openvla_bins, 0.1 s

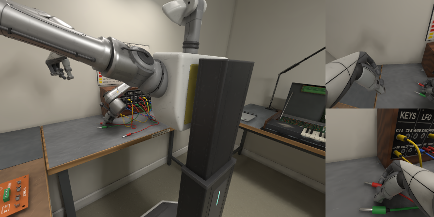R -408 107 1007, -58 79 21, -9 -32 94, 0, tips 18 38 122, 19 62 123, 7 47 79, -11 44 70. L -470 -144 708, 4 84 54, 93 17 -33, 5, tips 17 -35 122, 18 -66 124, 7 -47 80, -11 -43 71. Base. Camera 451, 6 -95 -32

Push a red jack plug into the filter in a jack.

130 121 125 128 128 128 1 127 123 131 127 132 131 128 128 128 128 128 127 128 128 128 128 128 128 12 128 128 128 128 128 128 128 128 128 128 128 128 128 128 128
